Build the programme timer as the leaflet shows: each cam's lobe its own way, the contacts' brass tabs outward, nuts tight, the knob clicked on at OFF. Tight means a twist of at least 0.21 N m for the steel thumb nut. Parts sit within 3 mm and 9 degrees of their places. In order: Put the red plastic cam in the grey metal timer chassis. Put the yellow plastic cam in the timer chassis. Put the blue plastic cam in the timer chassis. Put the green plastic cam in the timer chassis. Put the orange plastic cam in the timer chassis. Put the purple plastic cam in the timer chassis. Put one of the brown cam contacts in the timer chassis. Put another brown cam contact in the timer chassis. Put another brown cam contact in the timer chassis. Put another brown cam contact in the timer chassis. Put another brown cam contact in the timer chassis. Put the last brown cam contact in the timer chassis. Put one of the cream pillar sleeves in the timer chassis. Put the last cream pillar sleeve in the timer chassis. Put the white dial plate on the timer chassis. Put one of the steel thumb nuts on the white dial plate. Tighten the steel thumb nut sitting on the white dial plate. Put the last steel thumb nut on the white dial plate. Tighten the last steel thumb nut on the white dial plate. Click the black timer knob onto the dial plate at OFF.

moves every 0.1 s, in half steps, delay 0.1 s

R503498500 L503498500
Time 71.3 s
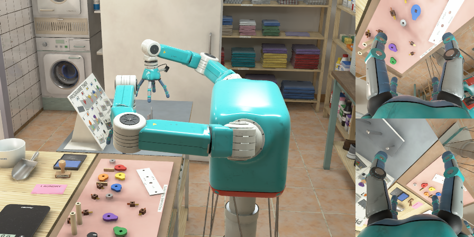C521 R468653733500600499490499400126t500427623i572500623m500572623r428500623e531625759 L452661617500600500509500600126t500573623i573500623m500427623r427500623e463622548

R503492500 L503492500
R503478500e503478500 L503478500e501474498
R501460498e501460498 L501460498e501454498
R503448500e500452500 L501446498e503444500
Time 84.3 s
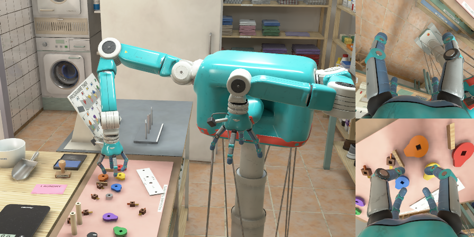C521 R432706650501600500595500531056t500465623i535500623m500535623r465500623e430597699 L541641557500600500406500535126t500573623i573500623m500427623r427500623e612598550

hold
hold
R502498501
hold
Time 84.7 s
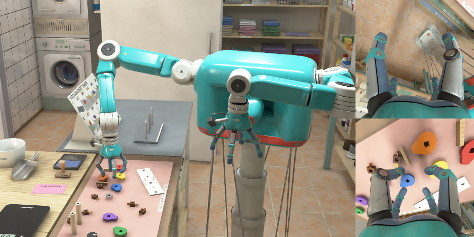C521 R431706648500600499595500531056t500465623i535500623m500535623r465500623e430600698 L542641557500600500406500535126t500573623i573500623m500427623r427500623e612598550

hold
Re502510507
hold
R500498503502500501500e501512511
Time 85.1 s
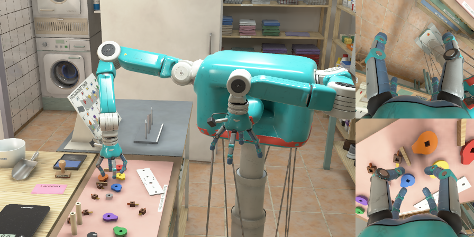C521 R431707648501600499595500531056t500465623i535500623m500535623r465500623e430601698 L542641557500600500406500535126t500573623i573500623m500427623r427500623e612598550

Re503520518
R500498503500500500500e505524522
Re504520520
Re504520520
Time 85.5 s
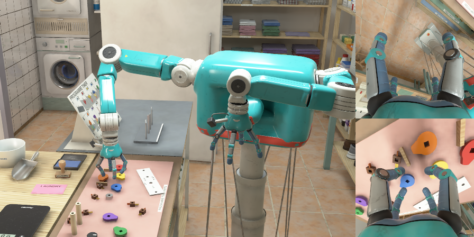C521 R431707648500600500595500531056t500465623i535500623m500535623r465500623e430605702 L542641557500600500406500535126t500573623i573500623m500427623r427500623e612598550

R501496498e506530524
Re509540529 Le500502500
Re512550532
Re517560536
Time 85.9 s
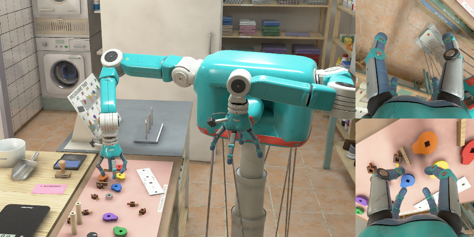C521 R431706648500600500595500531056t500465623i535500623m500535623r465500623e432611707 L542641557500600500406500535126t500573623i573500623m500427623r427500623e612598550

R498496499499500502500e521568537
Re525572535
Re528572529
R500498500e531578522
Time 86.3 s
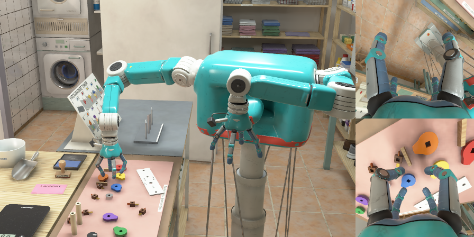C521 R431706648500600500595500531056t500465623i535500623m500535623r465500623e436625715 L541641557500600500406500535126t500573623i573500623m500427623r427500623e612598550

Re537582516
R498496499500498503500e541584511
Re543582502
Re544580495
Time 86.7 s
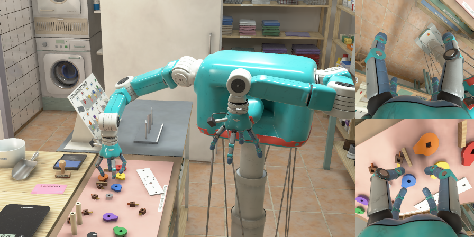C521 R431706648500600500595500531056t500465623i535500623m500535623r465500623e444642718 L541641557500600500406500535126t500573623i573500623m500427623r427500623e612598550

R500496500e546576489
R498496499e547574482
Re548572475
R500496500e541556477
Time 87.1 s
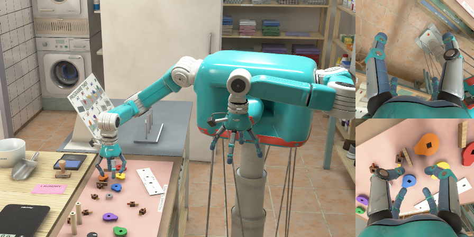C521 R431706648500600500595500532056t500465623i535500623m500535623r465500623e454659716 L542641557500600500406500535126t500573623i573500623m500427623r427500623e612598550

Re522528487
hold
hold
R502496504
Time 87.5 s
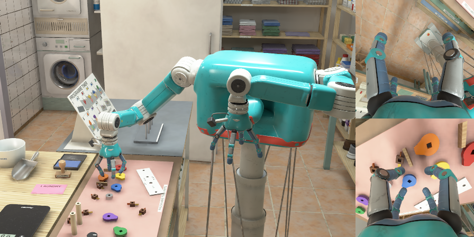C521 R431706648500600500595500532056t500465623i535500623m500535623r465500623e459667713 L541641557500600500406500535126t500573623i573500623m500427623r427500623e612598550

R502490523e498480527
R502484547e496458554
R503486576e505436583
R506492597e529438593
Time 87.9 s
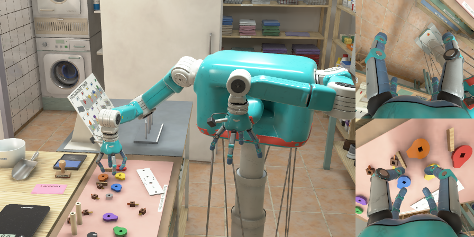C521 R431705655500600500595500531056t500465623i535500623m500535623r465500623e459662719 L541641557500600500406500535126t500573623i573500623m500427623r427500623e612598550

R508496604
R506498600
R503502579
R503506555e546500529
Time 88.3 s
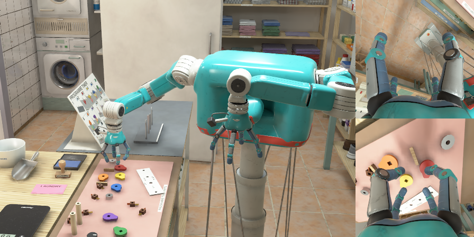C521 R433704676500600500595500531056t500465623i535500623m500535623r465500623e468651737 L542641557500600500406500535126t500573623i573500623m500427623r427500623e612598549

R501506530
hold
R500500500
R500500500
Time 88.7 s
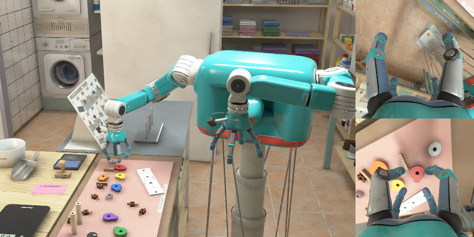C521 R433706682500600500595500532056t500465623i535500623m500535623r465500623e474651741 L541641557500600500406500535126t500573623i573500623m500427623r427500623e612598549

hold
hold
hold
R500500494486526504500t500505500i495500500m500495500r505500500
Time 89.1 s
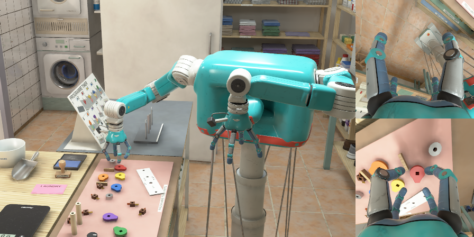C521 R433706682500600500595500532056t500465623i535500623m500535623r465500623e474651741 L541641557500600500406500535126t500573623i573500623m500427623r427500623e612598550

R499504489474552506500
R499504489469560505500t500505500i495500500m500495500r505500500
R498504487467558501500t500503499i494500499m500494499r506500499
R496508489467558498500t500511497i484500495m500484495r516500495
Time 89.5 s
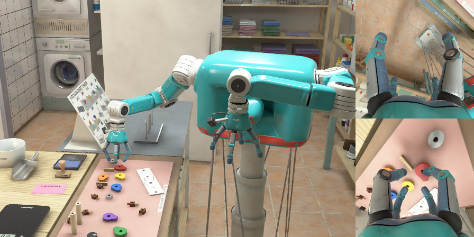C521 R432708679494598483600506496046t500470623i530500623m500530623r470500623e484657741 L542641557500600500406500535126t500573623i573500623m500427623r427500623e612598550

R498512490469552497500t500504499i494500498m500494498r506500498
R500520494480532499500t500498501i503500501m500503501r497500501
R500524497t500495502
R498516499
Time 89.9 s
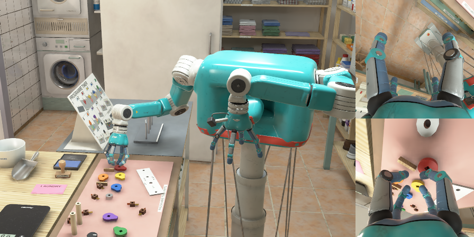C521 R432712677487594468594501465037t500473622i525500622m500524622r476500622e496665738 L542641557500600500406500535126t500573623i573500623m500427623r427500623e612598549

R500504500500500500500
R503498508
R507496516
R507496519
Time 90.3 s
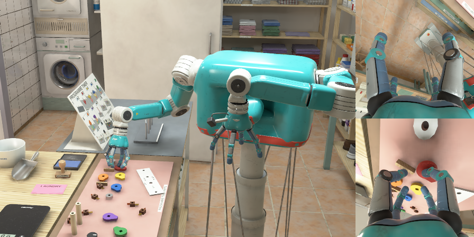C521 R432713678487594468594501465043t500472623i528500623m500528623r472500623e497666737 L541641557500600500406500535126t500573623i573500623m500427623r427500623e612598549

R505496515
R503494505
R501492498
R498490496
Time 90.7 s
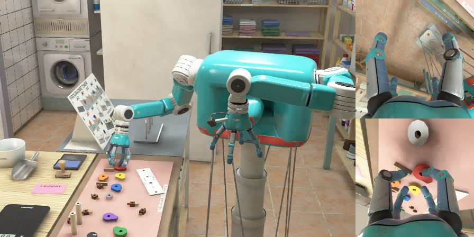C521 R433713680487594468594501465043t500472623i528500623m500528623r472500623e499665739 L541641557500600500406500535126t500573623i573500623m500427623r427500623e612598549

R497488495500498500500t500496500i504500500m500504500r496500500
R498478499503492500500t500493500i507500500m500507500r493500500
R502468504509484502500
R502470510517468504500
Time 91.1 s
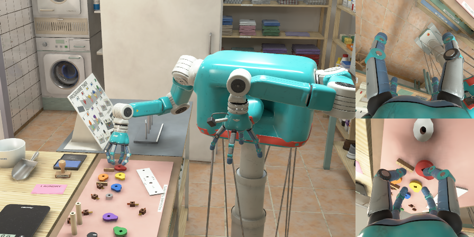C521 R433710680489594469595501469052t500467623i533500623m500532623r468500623e497664739 L541641557500600500406500535126t500573623i573500623m500427623r427500623e612598549

R504480511523454504500
R504486511528448501500
R504490514530446499500
R503494515531446498500
